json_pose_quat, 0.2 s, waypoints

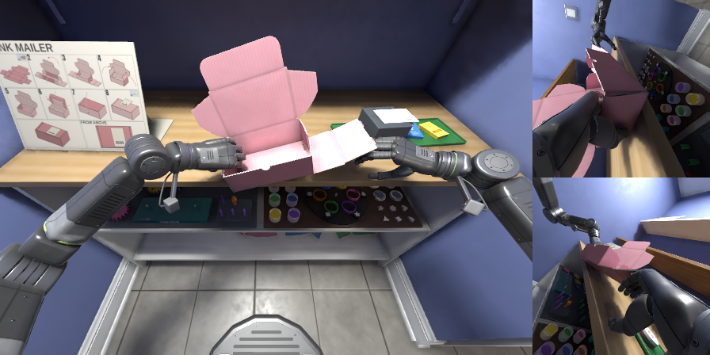R 507 -263 901, 36 60 -72, 19 71 68, 52, tips 15 13 124, 21 80 125, 4 80 125, -12 82 122, -28 83 109. L 548 97 876, 66 -14 -74, 1 98 -18, 4, tips 13 -38 123, 21 -57 125, 5 -56 124, -12 -54 121, -27 -54 109. Base. Head 0 40. Camera 154 0 1267, 66 0 -75, 0 -100 0
{"right": {"position": [0.507, -0.263, 0.901], "rotation": [0.135, 0.158, 0.914, 0.349], "gripper": 0.052, "thumb": [0.015, 0.013, 0.124], "index": [0.021, 0.080, 0.125], "middle": [0.004, 0.080, 0.125], "ring": [-0.012, 0.082, 0.122], "little": [-0.028, 0.083, 0.109]}, "left": {"position": [0.548, 0.097, 0.876], "rotation": [0.351, -0.029, 0.932, -0.087], "gripper": 0.004, "thumb": [0.013, -0.038, 0.123], "index": [0.021, -0.057, 0.125], "middle": [0.005, -0.056, 0.124], "ring": [-0.012, -0.054, 0.121], "little": [-0.027, -0.054, 0.109]}, "base": [0.000, 0.000, 0.000], "head": [0.002, 0.698]}

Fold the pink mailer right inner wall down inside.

{"right": {"position": [0.509, -0.259, 0.908], "rotation": [0.139, 0.151, 0.917, 0.343], "middle": [0.004, 0.081, 0.125]}, "left": {"position": [0.548, 0.094, 0.875], "rotation": [0.348, 0.007, 0.937, 0.021], "gripper": 0.000, "thumb": [0.017, -0.068, 0.108], "index": [0.019, -0.040, 0.118], "middle": [0.005, -0.051, 0.121], "ring": [-0.012, -0.051, 0.119], "little": [-0.027, -0.054, 0.108]}}
